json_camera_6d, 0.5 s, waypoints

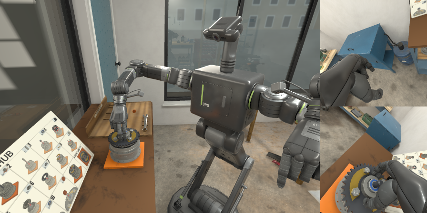R -174 129 845, 1 90 43, 5 43 -90, 65, tips 15 7 124, 24 87 125, 6 87 125, -10 40 66, -22 39 60. L 291 157 403, 0 90 43, 74 -29 61, 33, tips 15 -14 124, 15 -80 125, 6 -43 74, -10 -40 66, -21 -39 60. Base. Camera 617, 0 -90 -43
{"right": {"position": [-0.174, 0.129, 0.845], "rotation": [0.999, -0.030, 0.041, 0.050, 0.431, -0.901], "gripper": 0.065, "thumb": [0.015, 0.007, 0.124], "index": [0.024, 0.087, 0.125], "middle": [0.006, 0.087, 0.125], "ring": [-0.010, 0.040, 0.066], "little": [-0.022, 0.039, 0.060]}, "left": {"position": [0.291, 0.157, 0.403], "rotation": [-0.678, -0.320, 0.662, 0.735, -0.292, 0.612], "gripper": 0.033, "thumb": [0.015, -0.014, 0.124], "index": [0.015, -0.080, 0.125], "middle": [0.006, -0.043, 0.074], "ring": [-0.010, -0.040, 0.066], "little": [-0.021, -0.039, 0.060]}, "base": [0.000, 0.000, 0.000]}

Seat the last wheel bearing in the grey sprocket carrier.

{"right": {"position": [-0.174, 0.129, 0.845], "rotation": [0.999, -0.030, 0.041, 0.050, 0.431, -0.901], "gripper": 0.050, "thumb": [0.015, 0.017, 0.124], "index": [0.024, 0.078, 0.125], "middle": [0.006, 0.080, 0.125], "ring": [-0.010, 0.040, 0.066], "little": [-0.022, 0.039, 0.060]}, "left": {"position": [0.291, 0.157, 0.403], "rotation": [-0.678, -0.320, 0.662, 0.735, -0.292, 0.612], "gripper": 0.033, "thumb": [0.014, -0.013, 0.124], "index": [0.015, -0.080, 0.125], "middle": [0.007, -0.043, 0.074], "ring": [-0.010, -0.040, 0.066], "little": [-0.021, -0.039, 0.060]}, "base": [0.000, 0.000, 0.000]}
